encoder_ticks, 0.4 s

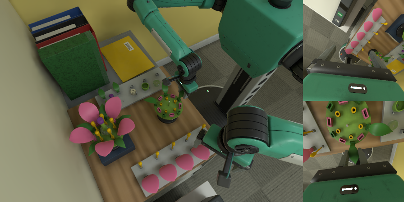R joints 99 19 -102 115 -85 78 95, 435 3 942, -3 -1 -100, -1 -100 1, 30. L joints 122 52 -104 97 -70 99 -112, 575 319 1158, 0 -1 -100, 42 -91 0, 110. Torso joints 611. Base. Camera 799 349 1716, -24 -43 -87, -87 50 -1
3174,2261,887,3361,1086,2939,3134,30,3432,2644,866,3147,1255,3175,777,110,611,0,0,2048

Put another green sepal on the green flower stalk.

3172,2261,886,3362,1083,2937,3135,0,3432,2644,866,3147,1255,3175,777,110,611,0,0,2048
